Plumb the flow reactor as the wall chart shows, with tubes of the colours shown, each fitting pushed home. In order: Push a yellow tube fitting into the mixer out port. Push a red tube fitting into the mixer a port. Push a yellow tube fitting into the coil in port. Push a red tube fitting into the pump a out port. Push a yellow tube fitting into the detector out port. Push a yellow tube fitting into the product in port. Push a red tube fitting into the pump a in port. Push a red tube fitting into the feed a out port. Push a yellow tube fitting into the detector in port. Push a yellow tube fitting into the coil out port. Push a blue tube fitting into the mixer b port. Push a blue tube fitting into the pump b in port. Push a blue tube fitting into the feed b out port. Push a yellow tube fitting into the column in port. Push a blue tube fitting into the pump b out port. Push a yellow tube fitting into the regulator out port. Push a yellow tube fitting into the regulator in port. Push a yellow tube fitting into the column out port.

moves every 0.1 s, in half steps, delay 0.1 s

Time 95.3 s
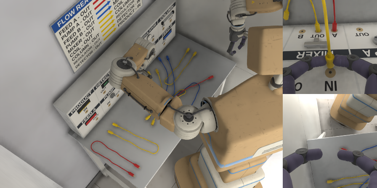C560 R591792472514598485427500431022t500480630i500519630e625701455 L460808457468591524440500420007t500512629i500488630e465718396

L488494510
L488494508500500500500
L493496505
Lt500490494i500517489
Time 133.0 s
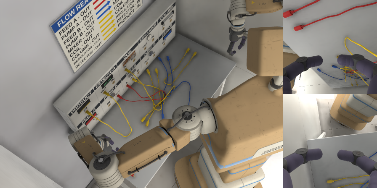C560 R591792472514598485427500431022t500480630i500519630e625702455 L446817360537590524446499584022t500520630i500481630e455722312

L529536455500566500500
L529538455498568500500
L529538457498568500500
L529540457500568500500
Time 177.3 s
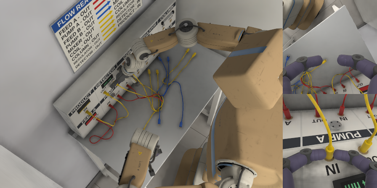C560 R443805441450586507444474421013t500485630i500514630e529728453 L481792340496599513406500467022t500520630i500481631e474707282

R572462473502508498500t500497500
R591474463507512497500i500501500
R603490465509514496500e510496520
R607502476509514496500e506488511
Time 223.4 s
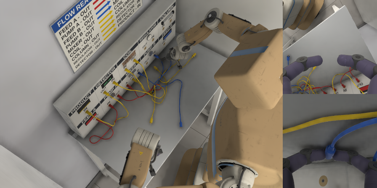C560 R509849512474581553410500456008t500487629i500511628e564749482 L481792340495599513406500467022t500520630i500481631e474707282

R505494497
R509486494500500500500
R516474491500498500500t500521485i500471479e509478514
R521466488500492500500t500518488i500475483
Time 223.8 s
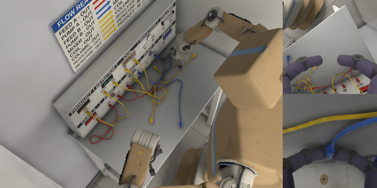C560 R509848512474581553410500456008t500487629i500511628e565748482 L481792341495599513406500467022t500520630i500481631e474707282

R525462497500474500500t500515491i500479488
R524468511500456500500t500512492i500483490
R519480530500446500500t500511493i500484491
R507490546500446500500e552490516
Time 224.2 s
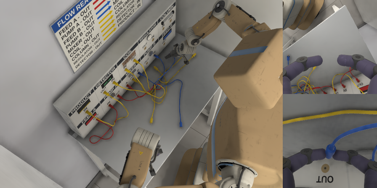C560 R514842513462581544424500435007t500487630i500511629e576739490 L481792341495599513406500467022t500520630i500481631e474707282

R496498550500458502500t500513491i500481488
R492500539502476502500t500516489i500478485
R494498521502488500500t500515489i500479486
R499496506t500513491i500481488
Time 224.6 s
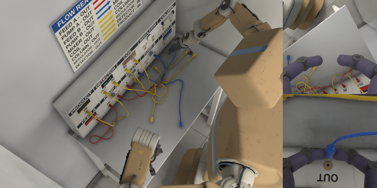C560 R512842521453581536439500421007t500487630i500511629e579740490 L481792341495599513406500467022t500520630i500481631e474707282

Rt500510493i500485492
hold
R503496496
R510494490
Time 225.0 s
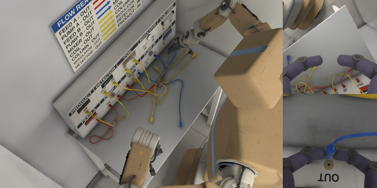C560 R513842521453581536439500420007t500487630i500511629e580740490 L481792341495599513406500467022t500520630i500481631e474707282

R522492480500502500500
R535488466498512500500
R543486449498522500500
R541486427496534497500t500511493i500484491
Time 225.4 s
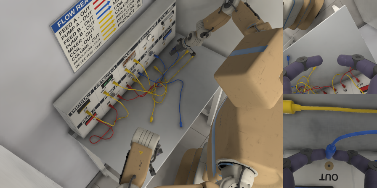C560 R518841517455581538435500424007t500487630i500511629e583739491 L481792341495599513406500467022t500520630i500481631e474707282

R536488411497544495500t500514491i500481488
R526488399497550495500t500516489i500478485
R515494405496548497500t500517487i500476482
R499516445498538498500t500519486i500473480
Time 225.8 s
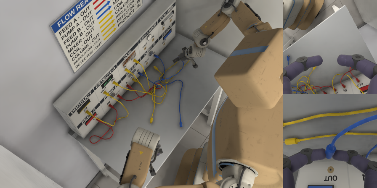C560 R525839499470583547415500447007t500487630i500511629e582739491 L481792341495599513406500467022t500520630i500481631e474707282

R485540495498528498500t500521484i500471477
R480546529t500520485i500473479
R480534539i500472478
R487518536t500521484i500471477
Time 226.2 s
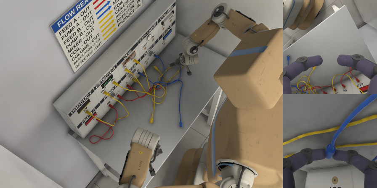C560 R521848500479584550408500461007t500487630i500511629e571747485 L481792341495599513406500467022t500520630i500481631e474707282

R491508525
R496500511t500520485i500472479
Rt500521484i500471478
R500500500i500470477
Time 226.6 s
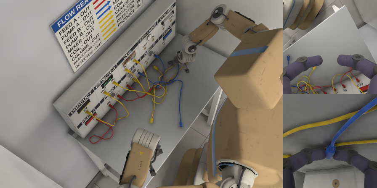C560 R520849504479584550408500461007t500487630i500511629e571748485 L481792340495599513406500467022t500520630i500481631e474707282

hold
hold
R502500498
hold
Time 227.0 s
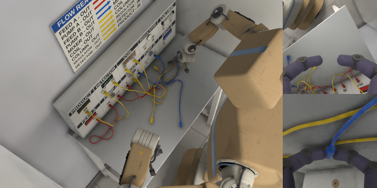C560 R519849504479584550408500461007t500487630i500511629e571748485 L481792341495599513406500467022t500520630i500481631e474707282

hold
hold
hold
R499496506500498500500
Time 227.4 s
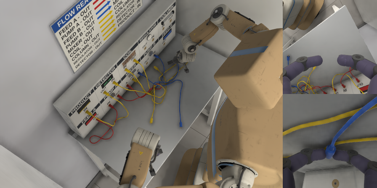C560 R519849504479584550408500461007t500487630i500511629e571748485 L481792340495599513406500467022t500520630i500481631e474707282

R495494515500494500500
R489494526500490500500e492492500
R484496528500488500500t500519486i500473481
R485500526500488500500t500516489i500478486
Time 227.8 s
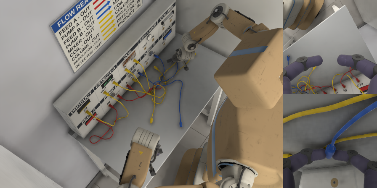C560 R517848508477584549410500457007t500487631i500511630e571746485 L481792341495599513406500467022t500520630i500481631e474707282

R490502518500490502500t500513492i500483490
R496502507t500512493i500484491
hold
R502498498t500513492i500483490
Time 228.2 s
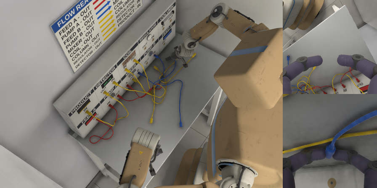C560 R515849511474584547412499452007t500487631i500511630e570746486 L481792341495599513406500467022t500520630i500481631e474707282

Rt500515490i500480487
Rt500512492i500483490
Rt500504498i500494497
Rt500499500i500501500
Rt500497500i500503500
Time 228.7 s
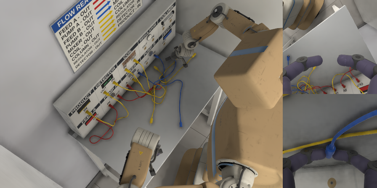C560 R515849511474584547412499452008t500486631i500512630e570746486 L481792341495599513406500467022t500520630i500481631e474707282

Rt500495500i500504500
hold
Rt500496500i500503500
Rt500497501i500501500
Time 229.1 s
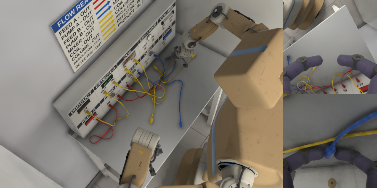C560 R515849511474584547412499452016t500482630i500515630e570746486 L481792341495599513406500467022t500520630i500481631e474707282

Rt500497501
hold
hold
hold
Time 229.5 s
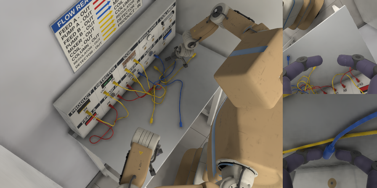C560 R515849511474584547412499452018t500481630i500516630e570746486 L481792341495599513406500467022t500520630i500481631e474707282

hold
Rt500499502
R503498494502514500500
R506500491500540500500
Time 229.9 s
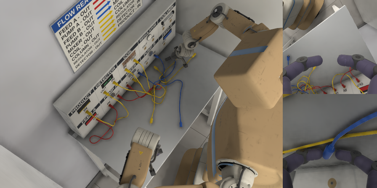C560 R516849511475584549411499455018t500481631i500516630e570746485 L481792341495599513406500467022t500520630i500481631e474707282

R506502489500546498500
R504502491500528498500
hold
hold
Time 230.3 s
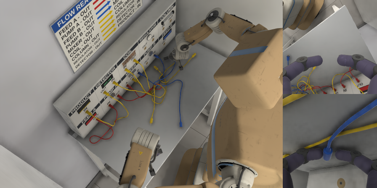C560 R516849510486584553403500475018t500481631i500516630e565749482 L481792341495599513406500467022t500520630i500481631e474707282

hold
Rt500505500i500496500
R503500496
Ri500496501
